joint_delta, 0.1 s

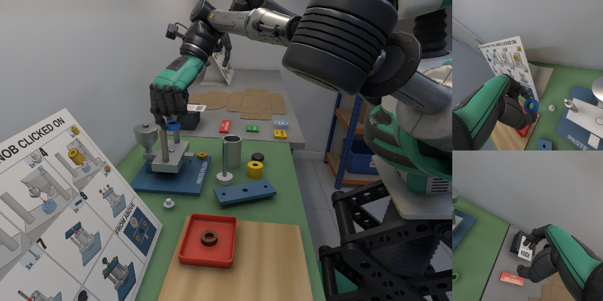R joints 122 51 -84 96 -102 85 -133, 590 -212 271, 0 0 -100, 100 -5 0, 42, tips 15 18 124, 24 75 125, 6 76 125, -10 40 66, -22 39 59. L joints 131 29 -106 87 81 -105 111, 587 177 210, 0 0 -100, -47 -88 0, 17, tips 15 -25 124, 15 -68 125, 7 -45 62, -10 -43 56, -22 -41 51. Torso joints 180. Base. Camera 358 685 422, 19 -87 -46, -98 -22 2

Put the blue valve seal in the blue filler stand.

R500500500499501500500499t500500500i500500500m500500500r500501500l500501499 L506392487373533506483485t502483496i503516496m500500500r500500500l501501500 B500500500
